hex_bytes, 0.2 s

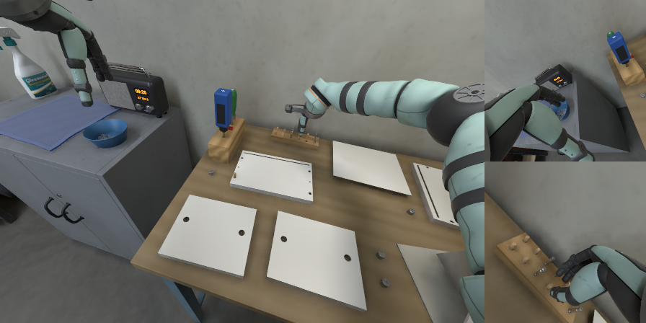R 235 381 589, 0 100 0, 28 0 96, 17, tips 13 25 105, 20 54 106, 5 54 105. L -223 124 299, 0 100 0, 24 0 -97, 81, tips 13 10 103, 18 -89 104, 3 -90 105. Base. Head -14 32. Camera 441, 3 68 73, 100 -4 0

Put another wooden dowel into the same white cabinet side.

800808883800800800CAF800800800800800800800800800800800800800800800000800800800800800800800800800800800800800800
